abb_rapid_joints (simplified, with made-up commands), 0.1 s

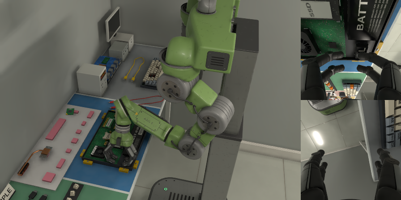R joints 82 -16 80 46 124 143 57, 137 -614 80, 0 0 -100, 96 -27 0, 126, tips 18 -74 147, 18 74 147, -18 74 147, -18 -74 147. L joints -15 -60 68 97 35 -140 62, 292 223 25, 0 32 -95, -100 1 0, 29, tips 18 22 127, 18 -23 131, -18 -23 131, -18 23 131. Torso joints 677. Base. Camera -47 1121 1109, 18 -77 -62, -97 -25 2
T_ROB_R: MoveAbsJ [82.0,-15.9,80.0,46.2,123.7,143.0,57.1], v10, fine, tool0;
T_ROB_R: g_MoveTo 126.1;
T_ROB_R: Set_thumb [18.4,-73.8,146.7];
T_ROB_R: Set_index [18.4,73.7,146.7];
T_ROB_R: Set_middle [-18.4,73.7,146.7];
T_ROB_R: Set_ring [-18.4,-73.7,146.7];
T_ROB_L: MoveAbsJ [-14.5,-59.9,68.1,96.9,34.6,-139.9,62.3], v10, fine, tool0;
T_ROB_L: g_MoveTo 29.2;
T_ROB_L: Set_thumb [18.2,21.7,127.4];
T_ROB_L: Set_index [18.4,-23.4,130.6];
T_ROB_L: Set_middle [-18.4,-22.6,130.7];
T_ROB_L: Set_ring [-18.4,22.7,130.9];
Set_torso [677.0];
Set_base [0.0,0.0,0.0];

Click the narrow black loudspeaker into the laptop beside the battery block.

T_ROB_R: MoveAbsJ [81.7,-16.0,80.1,46.2,123.5,143.1,57.2], v20, fine, tool0;
T_ROB_R: Set_ring [-18.4,-73.6,146.7];
T_ROB_L: MoveAbsJ [-14.5,-57.5,64.0,96.0,31.6,-135.4,60.0], v200, fine, tool0;
T_ROB_L: g_MoveTo 30.9;
T_ROB_L: Set_thumb [18.1,23.6,130.4];
T_ROB_L: Set_index [18.4,-23.3,130.7];
T_ROB_L: Set_middle [-18.4,-22.5,130.6];
T_ROB_L: Set_ring [-18.4,22.8,130.8];
Set_torso [676.2];
Set_base [0.0,-0.1,0.0];
